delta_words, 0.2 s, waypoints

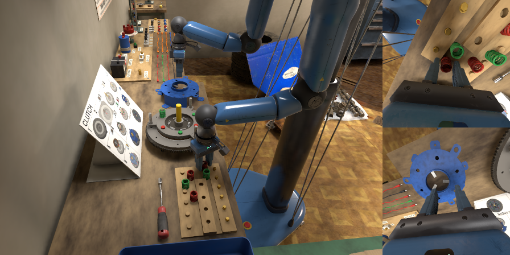R -48 576 1154, 0 100 0, -4 0 -100, 42. L 57 706 662, 0 100 0, -85 0 -53, 34. Base. Camera 742, 1 63 78, 100 -1 0

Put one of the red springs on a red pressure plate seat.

R right 0 L down 1 tipaway 0 close 20 B500500500
